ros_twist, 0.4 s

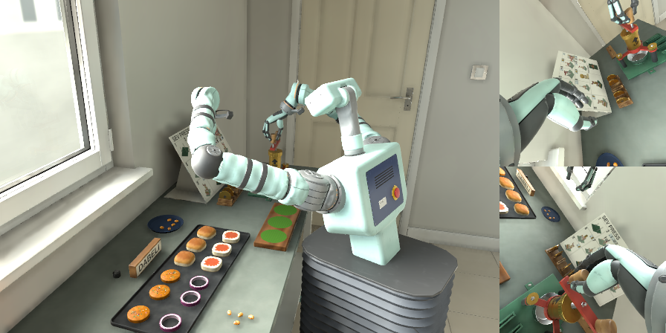R 494 -89 1056, 0 2 -100, 76 65 1, 14, tips 12 24 104, 19 50 106, 3 52 105. L 553 196 1090, 0 -1 -100, -70 71 -1, 29, tips 13 -18 105, 18 -60 106, 3 -61 105. Base. Camera -438 1160 1531, 60 -71 -36, -76 -65 1

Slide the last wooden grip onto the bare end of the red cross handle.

right_twist: {linear: {x: 0.001, y: 0.001, z: -0.021}, angular: {x: 0.02, y: 0.00, z: 0.00}}
right_gripper: {position: 0.000}
right_thumb: {thumb_x: 0.004, thumb_y: 0.002, thumb_z: -0.001}
right_index: {index_x: 0.000, index_y: 0.000, index_z: 0.000}
right_middle: {middle_x: 0.000, middle_y: 0.000, middle_z: 0.000}
left_twist: {linear: {x: 0.000, y: 0.000, z: 0.000}, angular: {x: 0.00, y: 0.00, z: 0.00}}
left_gripper: {position: 0.029}
left_thumb: {thumb_x: 0.000, thumb_y: 0.000, thumb_z: 0.000}
left_index: {index_x: 0.000, index_y: 0.000, index_z: 0.000}
left_middle: {middle_x: 0.000, middle_y: 0.000, middle_z: 0.000}
cmd_vel: {linear: {x: 0.000, y: 0.000}, angular: {z: 0.000}}
